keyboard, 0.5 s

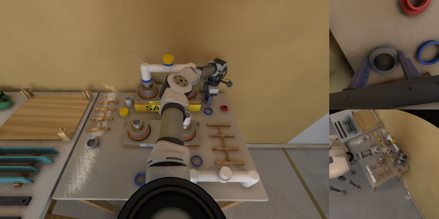R 264 604 618, -1 100 -1, -5 -1 -100, 57. Base. Camera 1420, 0 75 66, 100 0 0

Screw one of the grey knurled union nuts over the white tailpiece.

> a5 r54 s14 e2 x4
